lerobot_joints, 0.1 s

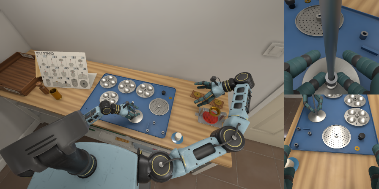R joints 93 73 -82 51 134 -105 -2, 472 -470 256, 13 75 -65, 98 -17 0, 112, tips 19 -66 131, 19 66 131, -19 66 131, -19 -66 131. L joints 32 21 -53 105 55 -56 70, 449 -100 63, 22 -77 -60, -96 -27 0, 30, tips 19 23 131, 19 -24 131, -19 -14 130, -19 14 130. Torso joints 680. Base. Camera -13 -201 892, 60 6 -80, 6 -100 -4
{"right_j1.pos": 92.9, "right_j2.pos": 73.4, "right_j3.pos": -82.2, "right_j4.pos": 50.8, "right_j5.pos": 134.4, "right_j6.pos": -105.5, "right_j7.pos": -1.7, "right_grip.pos": 100, "right_thumb_x.pos": 18.6, "right_thumb_y.pos": -65.9, "right_thumb_z.pos": 131.2, "right_index_x.pos": 18.6, "right_index_y.pos": 65.7, "right_index_z.pos": 131.2, "right_middle_x.pos": -18.6, "right_middle_y.pos": 65.7, "right_middle_z.pos": 131.2, "right_ring_x.pos": -18.6, "right_ring_y.pos": -65.7, "right_ring_z.pos": 131.2, "left_j1.pos": 31.8, "left_j2.pos": 21.0, "left_j3.pos": -52.7, "left_j4.pos": 105.1, "left_j5.pos": 55.0, "left_j6.pos": -55.5, "left_j7.pos": 70.3, "left_grip.pos": 27, "left_thumb_x.pos": 18.6, "left_thumb_y.pos": 22.9, "left_thumb_z.pos": 131.3, "left_index_x.pos": 18.6, "left_index_y.pos": -23.6, "left_index_z.pos": 131.4, "left_middle_x.pos": -18.6, "left_middle_y.pos": -13.8, "left_middle_z.pos": 130.2, "left_ring_x.pos": -18.6, "left_ring_y.pos": 13.5, "left_ring_z.pos": 130.4, "t1.pos": 679.6, "forward.pos": 0.0, "left.pos": 0.0, "turn_left.pos": 0.0}

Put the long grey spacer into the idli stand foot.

{"right_j1.pos": 92.9, "right_j2.pos": 73.4, "right_j3.pos": -82.2, "right_j4.pos": 50.8, "right_j5.pos": 134.4, "right_j6.pos": -105.5, "right_j7.pos": -1.7, "right_grip.pos": 100, "right_thumb_x.pos": 18.6, "right_thumb_y.pos": -65.8, "right_thumb_z.pos": 131.2, "right_index_x.pos": 18.6, "right_index_y.pos": 65.7, "right_index_z.pos": 131.2, "right_middle_x.pos": -18.6, "right_middle_y.pos": 65.7, "right_middle_z.pos": 131.2, "right_ring_x.pos": -18.6, "right_ring_y.pos": -65.7, "right_ring_z.pos": 131.2, "left_j1.pos": 31.5, "left_j2.pos": 21.0, "left_j3.pos": -52.9, "left_j4.pos": 104.8, "left_j5.pos": 54.8, "left_j6.pos": -55.1, "left_j7.pos": 70.0, "left_grip.pos": 27, "left_thumb_x.pos": 18.6, "left_thumb_y.pos": 22.9, "left_thumb_z.pos": 131.3, "left_index_x.pos": 18.6, "left_index_y.pos": -23.5, "left_index_z.pos": 131.4, "left_middle_x.pos": -18.6, "left_middle_y.pos": 2.9, "left_middle_z.pos": 122.4, "left_ring_x.pos": -18.6, "left_ring_y.pos": -3.3, "left_ring_z.pos": 123.2, "t1.pos": 679.6, "forward.pos": 0.0, "left.pos": -0.2, "turn_left.pos": 0.0}
